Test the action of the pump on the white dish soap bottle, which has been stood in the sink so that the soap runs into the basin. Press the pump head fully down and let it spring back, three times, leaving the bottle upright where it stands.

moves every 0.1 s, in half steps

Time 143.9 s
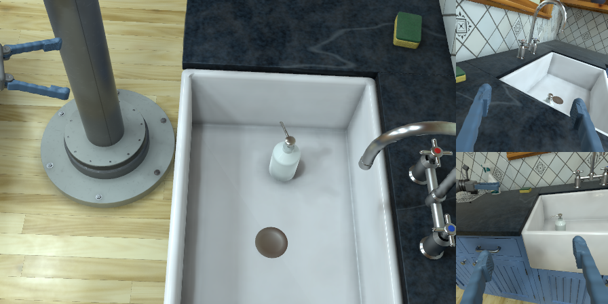C560 R423760448592531524525501403124e330802478 L551760526540522411409495458124e508703654

R500500500500500500460
R514502497499500502460
R536506493498498503460
R568512486498498506500
R598518480497498508500e553498430
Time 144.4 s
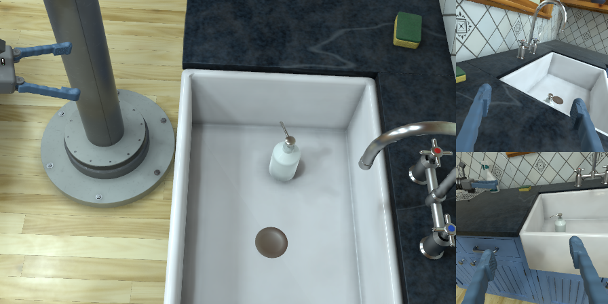C560 R430762447591533525526500404103e332802474 L551760526540522411409496458124e508703654

R620522478498498511460e571496418
R629524474495498511460e584492417
R631524476494498513460e590488418
R631526476494498513460e592484425
R632526477495496511465e597482433
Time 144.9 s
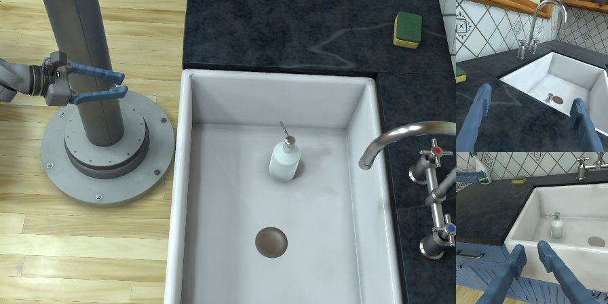C560 R457767442587542526529500404012e349800456 L551760526540522411409496458124e508703654

R632528477497496512500e600480442
R632530477495498511500e603478452
R631532478495498511500e605476460
R631534478495498511500e605474467
R631536478495498511500e606470473
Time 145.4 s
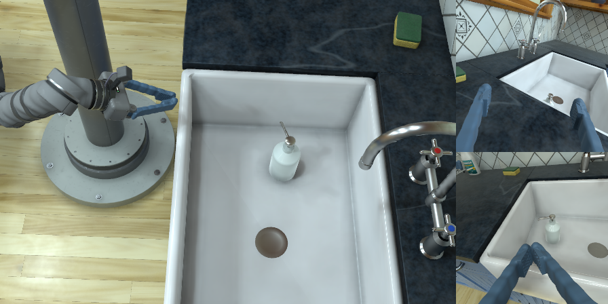C560 R486774437582550528532500405000e371795446 L551760526540522411409496458124e508703654

R630538480494498513500e607466479
R629540482494498513500e599458476
R628542483495498511500e595452475
R628548483495498511500e593448481
R626552487495498511500e592444483
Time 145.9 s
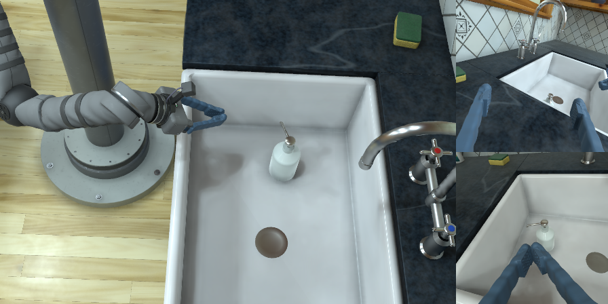C560 R513783433576558529535500406000e392786440 L551760526540522411409496458124e508703654

R624558488495498511500
R618566491495498511500
R612576496495498511500
R594578504495498511500
R570570507496498509500
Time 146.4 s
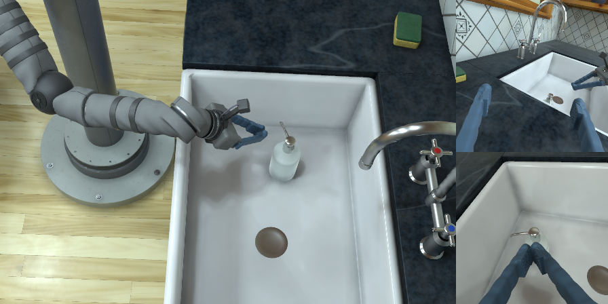C560 R537798432570565529538500407000e413774442 L551760526540522411409496458124e508703654

R543550508
R521528505
hold
hold
hold
R502500501
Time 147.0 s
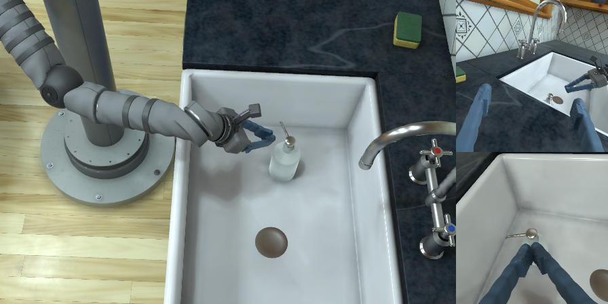C560 R541802432569567528538500407000e419772444 L551760526540522411409495458124e508703654

R514504507499504497500
R531508514501510496500e510504514
R550514522502516494500
R562518526501520491500e525504531
R567522526502522489500e528504536
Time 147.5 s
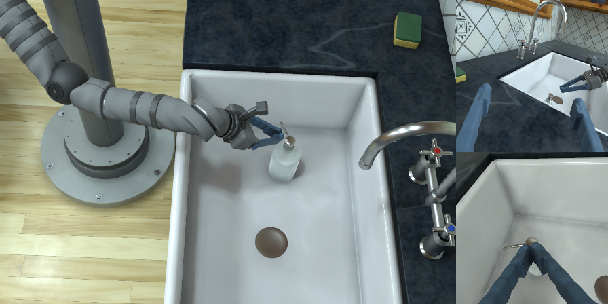C560 R548804435573564523531500405000e422772448 L551760526540522411409496458124e508703654

R563530524502522489500
R549532517
R534536511501508496500
R518530505
R508526503
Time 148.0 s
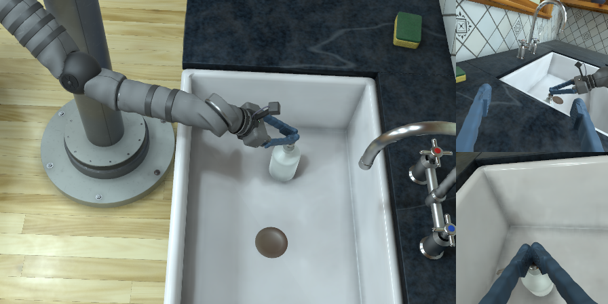C560 R558811439578560517521500402000e428772455 L551760526540522411409495458124e508703654

R503514502
hold
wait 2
R497524501
R496536499
R494548501
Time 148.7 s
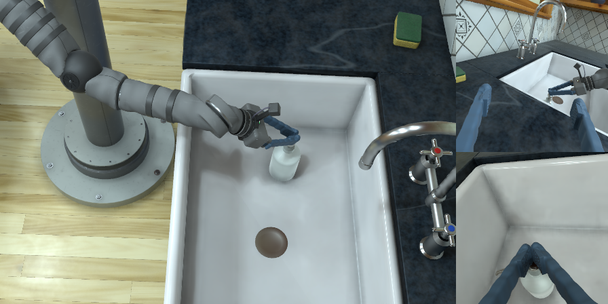C560 R558813439579560517521499402000e428773455 L551760526540522411409496458124e508703654

R494552501
R494552501
R494552501
R494552501
R493552500
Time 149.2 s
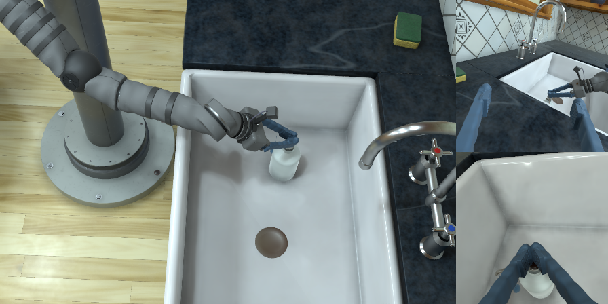C560 R558815439579559517521499402000e428773456 L551760526540522411409496458124e508703654

hold
hold
hold
hold
R496528499
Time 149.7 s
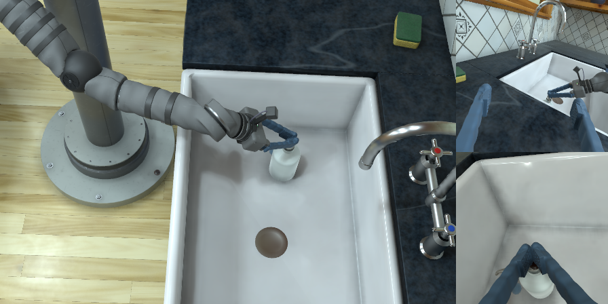C560 R558815439579558517521499402000e428773456 L551760527540522411409496458124e508703654

R497506501
R500484500
R502474501
R502480501
R502490501
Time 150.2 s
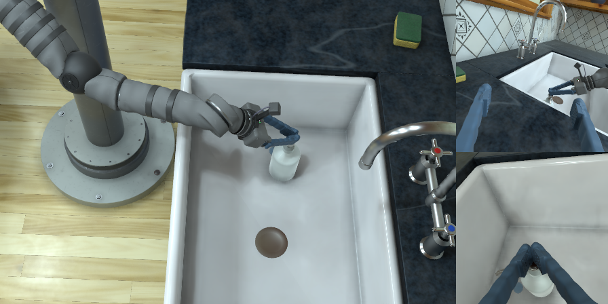C560 R558811439578560516521500402000e428772454 L551760526540522411409495458124e508703654

R500506500
R497524498
R496536499
R494542501
R493552500
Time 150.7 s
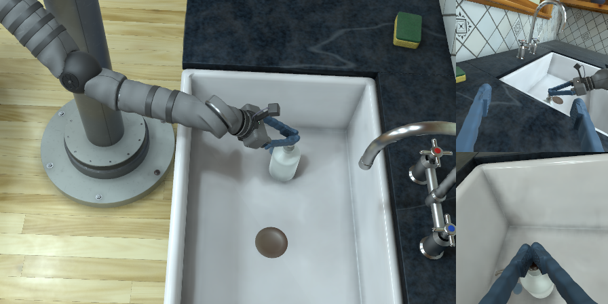C560 R558813439579559517521499402000e428772455 L551760526540522411409496458124e508703654

R493554500
R490556500
R490556500
R490556500
R490556500
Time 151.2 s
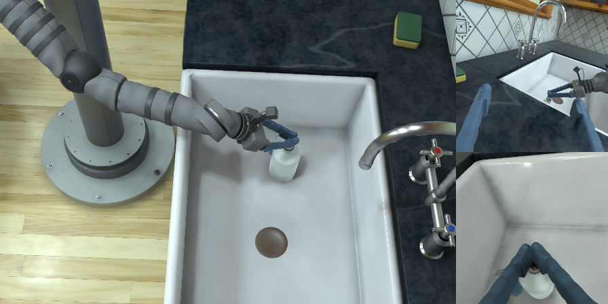C560 R558815439580558517521499402000e428773456 L551760526540522411409496458124e508703654

hold
R490554500
R491540499e502506511
R493524500
R496508499
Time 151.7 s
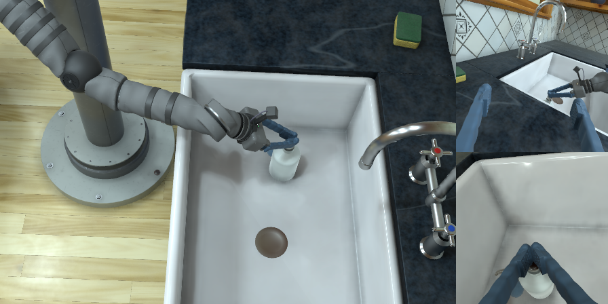C560 R558815439579559517521499402000e428773456 L551760526540522411409496458124e508703654

R497496501
R500488500
R500482500
R500486500
R500490500
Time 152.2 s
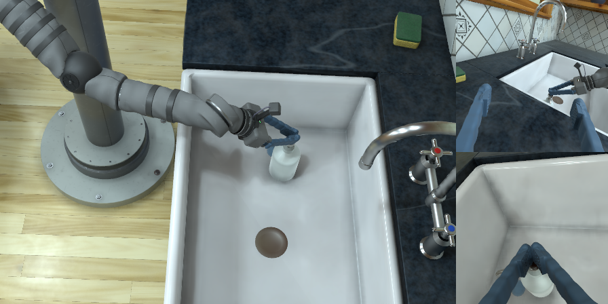C560 R558811439578560517521500402000e428772455 L551760526540522411409495458124e508703654

R500506500
R497524501
R497536501
R494542501
R493552500
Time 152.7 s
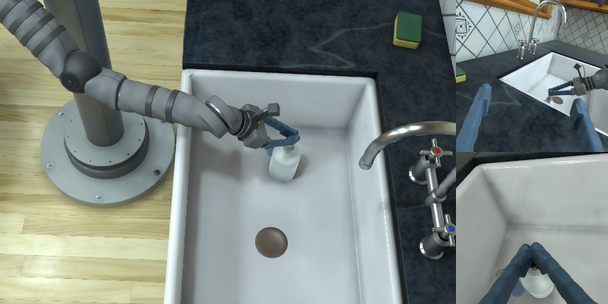C560 R558813439579559517521499402000e428773455 L551760526540522411409496458124e508703654

R493554500
R491556499
R490556500
R490556500
R490556500
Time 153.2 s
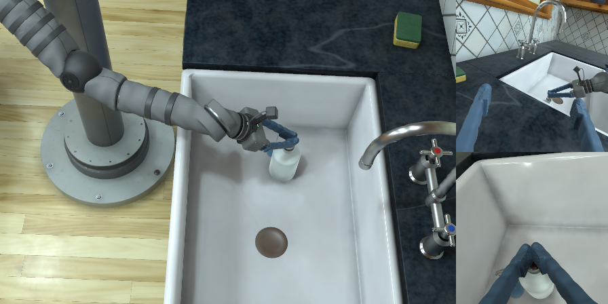C560 R558815439580558517521499402000e428773456 L551760526540522411409496458124e508703654

hold
hold
hold
hold
R493540500
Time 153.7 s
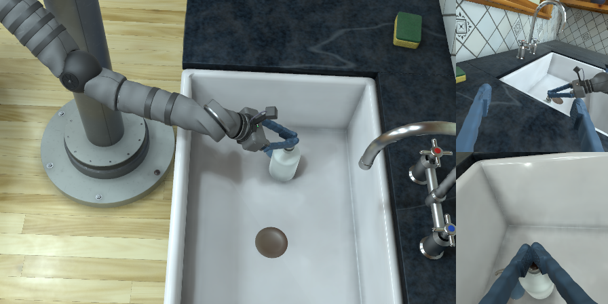C560 R558815439580558517521499402000e427773456 L551760526540522411409496458124e508703654

R493524500
R496508499
R497494501e502498501
R500488500
R500476500
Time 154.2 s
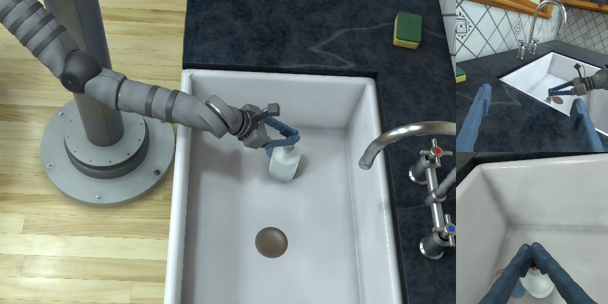C560 R558812439578560516521499402000e428773455 L551760526540522411409495458124e508703654

R497456501501496503500
R490426500501492503540
R474404502499490504540
R459398503498488506540
R441398505498486506540e464484446
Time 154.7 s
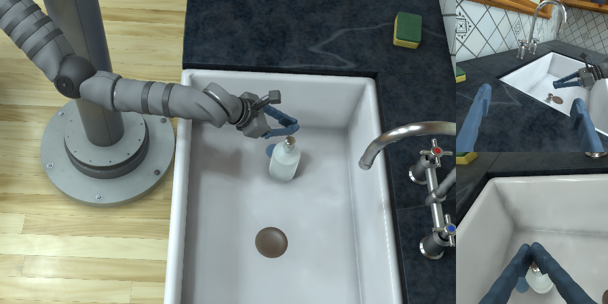C560 R554797439576562520526499403004e425769448 L551760526540522411409495458124e508703654

R428404506497484508540
R416412506497484508540
R412420505498486506540
R419436505500488507540
R434454504501490506539
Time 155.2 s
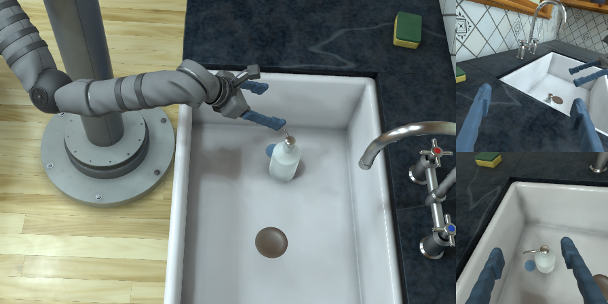C560 R538779440571566525535499406100e415767436 L551760526540522411409495458124e508703654

R462474503
R482488502
hold
hold
hold
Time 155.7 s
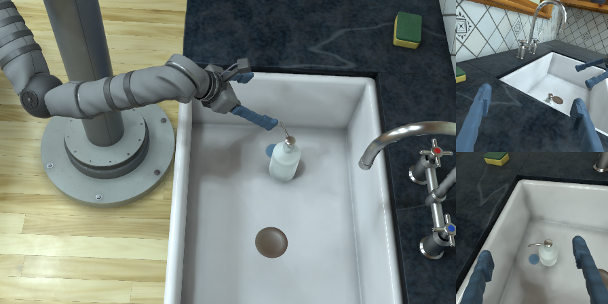C560 R533776441569567528537500407124e412765433 L551760526540522411409495458124e508703654

hold
hold
hold
hold
hold
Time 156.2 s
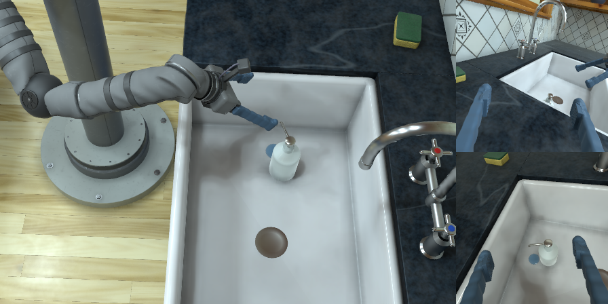C560 R533776441569567528537500407124e412765433 L551760526540522411409495458124e508703654

hold
hold
hold
hold
hold
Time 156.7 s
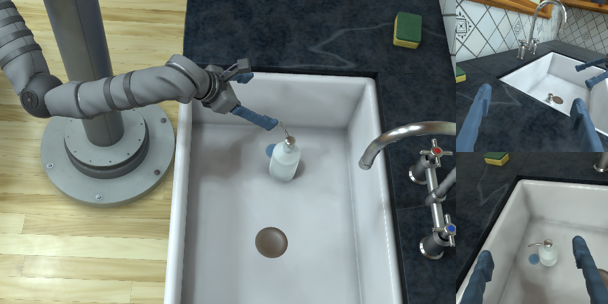C560 R533776441569567528537500407124e412765433 L551760526540522411409495458124e508703654

hold
hold
hold
hold
hold
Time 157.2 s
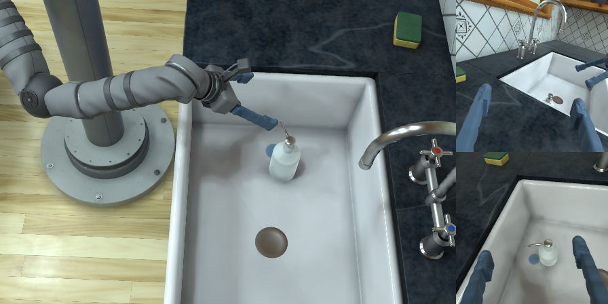C560 R533776441569567528537500407124e412765433 L551760526540522411409495458124e508703654

done
